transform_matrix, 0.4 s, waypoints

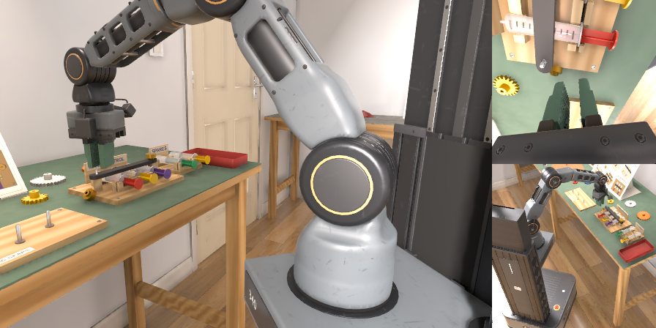R 417 -358 91, -1 -3 -100, -91 42 0, 16. Base. Camera 325 390 259, -28 -93 -24, -96 28 1
matrix: -0.425 -0.905 -0.009 0.417 -0.905 0.425 -0.026 -0.358 0.027 -0.003 -1.000 0.091; gripper: 0.016
base: 0.000 0.000 0.000

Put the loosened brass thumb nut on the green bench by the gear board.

matrix: -0.610 -0.752 -0.249 0.455 -0.694 0.659 -0.291 -0.361 0.383 -0.004 -0.924 0.066; gripper: 0.037
